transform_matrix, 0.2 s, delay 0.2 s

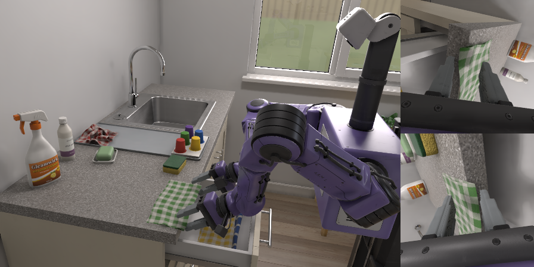R 507 -36 924, 84 -2 -54, -54 1 -84, 40. L 507 153 924, 84 -2 -54, 54 -1 84, 40. Base. Camera 327 903 1555, 18 -90 -41, -98 -21 4
right matrix: -0.017 -0.542 0.840 0.507 -1.000 0.009 -0.015 -0.036 0.001 -0.840 -0.542 0.924; gripper: 0.040
left matrix: 0.019 0.537 0.843 0.507 1.000 -0.010 -0.016 0.153 0.000 0.843 -0.537 0.924; gripper: 0.040
base: 0.000 0.000 0.000

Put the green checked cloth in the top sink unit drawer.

right matrix: -0.017 -0.541 0.841 0.507 -1.000 0.008 -0.015 -0.036 0.001 -0.841 -0.542 0.921
left matrix: 0.018 0.537 0.843 0.507 1.000 -0.010 -0.015 0.153 0.000 0.844 -0.537 0.921
